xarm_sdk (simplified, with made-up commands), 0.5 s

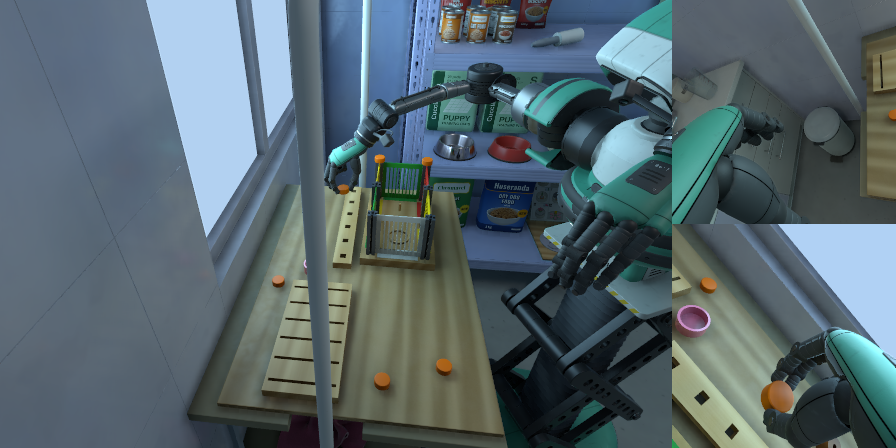R 482 -443 178, 2 0 -100, 100 -8 2, 24, tips 15 28 124, 24 66 125, 6 67 125, -10 42 57, -22 41 51. L 349 199 418, 0 0 -100, -98 -18 0, 96, tips 15 12 123, 21 -106 124, 4 -106 125, -13 -107 122, -28 -104 102. Base. Camera 757 485 754, -21 -78 -59, -96 27 -1
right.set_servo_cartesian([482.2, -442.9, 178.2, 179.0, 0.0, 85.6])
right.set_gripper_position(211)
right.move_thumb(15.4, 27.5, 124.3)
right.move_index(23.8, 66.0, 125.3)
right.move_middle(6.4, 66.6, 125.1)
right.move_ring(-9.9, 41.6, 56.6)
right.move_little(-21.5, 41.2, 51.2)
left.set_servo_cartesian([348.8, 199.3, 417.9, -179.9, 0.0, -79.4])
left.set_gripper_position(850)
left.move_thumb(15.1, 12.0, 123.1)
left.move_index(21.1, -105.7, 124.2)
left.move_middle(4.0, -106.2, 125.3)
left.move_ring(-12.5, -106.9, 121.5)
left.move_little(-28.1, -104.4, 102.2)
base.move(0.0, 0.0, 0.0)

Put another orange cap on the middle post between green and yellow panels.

right.set_servo_cartesian([386.4, -449.6, 199.8, 179.3, -0.5, 85.6])
right.set_gripper_position(83)
right.move_thumb(16.3, 41.8, 120.6)
right.move_index(22.8, 58.9, 123.6)
right.move_middle(6.2, 59.8, 122.6)
right.move_ring(-10.3, 42.8, 55.8)
right.move_little(-21.0, 40.7, 51.7)
left.set_servo_cartesian([348.6, 199.5, 418.0, -179.9, 0.0, -79.4])
base.move(-0.1, -0.1, 0.0)
